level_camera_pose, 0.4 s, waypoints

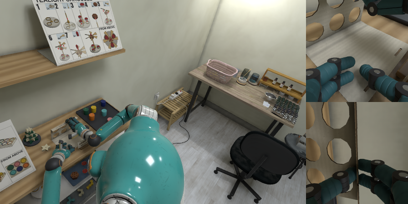R -363 896 865, -79 12 60, -11 -99 5, 0, tips 0 -6 143, 12 7 145, -12 7 145. L -347 984 752, -8 48 87, 100 2 9, 6, tips 0 12 145, 12 -11 147, -12 -12 147. Base. Camera 1807, 11 60 79, 98 -17 0
R409724466421512560489401505000t500500500i500500500m500500500 L413746438492548587600502509006t500500500i500500500m500500500 B500500500

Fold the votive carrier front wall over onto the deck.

R405726469423523559480403511000t500514493i500486493m500488494 L413749438492550586600500509010i500500501m500493503
